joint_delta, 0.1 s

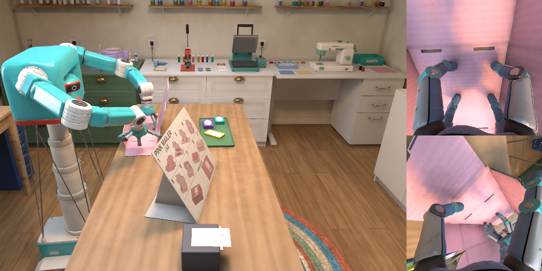R joints 59 59 -76 98 109 -46 -54, 416 -169 50, 0 60 -80, 1 80 60, 105, tips 0 -33 123, 98 0 106, 0 85 117, -100 0 104. L joints 70 21 -75 75 -106 81 109, 443 53 15, 0 -1 -100, 74 67 0, 80, tips 0 47 124, 46 0 123, 0 -46 123, -46 0 123. Torso joints 501. Base. Camera 565 -1668 773, 10 90 -43, 99 -10 1

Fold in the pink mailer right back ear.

R503496503492504494498500i499500500m500501500r501500501 L491497491497488487502501i496500502m500500500r498500500 B500500500
